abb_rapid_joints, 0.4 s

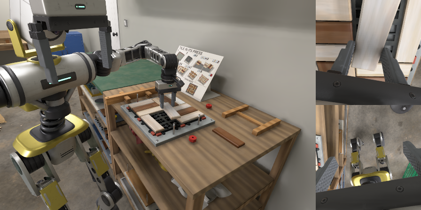R joints 152 16 -121 75 -33 101 -132, 394 -86 1258, 0 0 -100, 0 -100 0, 110. L joints 65 95 -62 127 93 -91 -1, 302 380 955, 1 0 -100, -56 -83 0, 45. Torso joints 391. Base. Camera 718 -288 1364, -51 72 -46, 81 58 2
T_ROB_R: MoveAbsJ [151.7,15.6,-121.0,74.7,-32.5,100.6,-132.4], vmax, fine, tool0;
T_ROB_R: g_MoveTo 110.0;
T_ROB_L: MoveAbsJ [64.8,94.5,-61.8,127.2,93.2,-91.0,-1.2], vmax, fine, tool0;
T_ROB_L: g_MoveTo 45.1;
Set_torso [391.5];
Set_base [0.0,0.0,0.0];

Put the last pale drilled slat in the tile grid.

T_ROB_R: MoveAbsJ [151.7,15.7,-121.0,74.8,-32.6,100.5,-132.3], vmax, fine, tool0;
T_ROB_L: MoveAbsJ [60.3,99.6,-66.7,128.5,89.9,-82.2,7.5], vmax, fine, tool0;
T_ROB_L: g_MoveTo 36.1;
Set_base [0.0,-0.1,0.0];
